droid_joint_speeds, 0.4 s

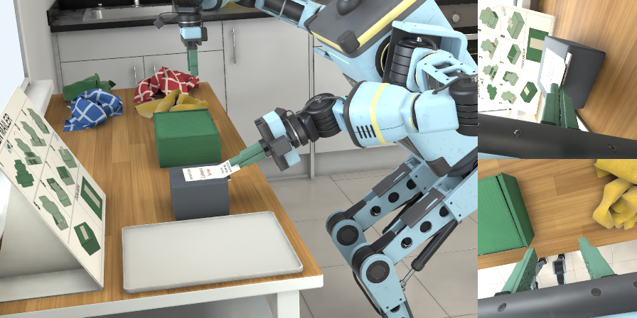R joints 154 38 -105 93 112 -91 53, 547 -204 172, 0 1 -100, 0 -100 -1, 60. L joints 136 91 -113 137 15 -47 -11, 531 387 90, 91 0 -41, -41 0 -91, 0. Torso joints 258. Base. Camera 742 1733 570, -15 -93 -33, -98 17 -5

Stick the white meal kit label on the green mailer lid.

[0.00, 0.00, 0.00, 0.01, 0.00, 0.00, 0.00, 0.45, 0.10, 0.03, 0.19, 0.03, 0.38, -0.08, -0.26, 1.00, 0.000, 0.000, 0.000, 0.000]
